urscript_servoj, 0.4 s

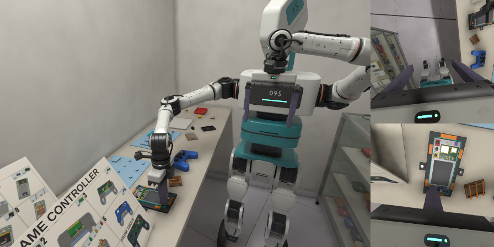R joints 75 44 -81 68 -99 85 -71, 561 -339 31, 0 0 -100, -100 -9 0, 0. L joints 125 10 -89 87 124 -98 80, 373 -15 348, 0 0 -100, 0 -100 0, 128. Torso joints 404. Base. Camera 1087 -6 611, -84 -38 -38, -41 91 -1
servoj([1.3152, 0.7650, -1.4202, 1.1864, -1.7282, 1.4763, -1.2456]) # right
rq_move(255) # right
servoj([2.1798, 0.1662, -1.5613, 1.5123, 2.1678, -1.7064, 1.3911]) # left
rq_move(0) # left
set_torso([0.404])
set_base([0.000, 0.000, 0.0000])

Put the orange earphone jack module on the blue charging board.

servoj([1.3740, 0.8755, -1.3835, 1.2573, -1.6991, 1.5649, -1.0900]) # right
rq_move(203) # right
servoj([2.1801, 0.1636, -1.5614, 1.5093, 2.1680, -1.7073, 1.3908]) # left
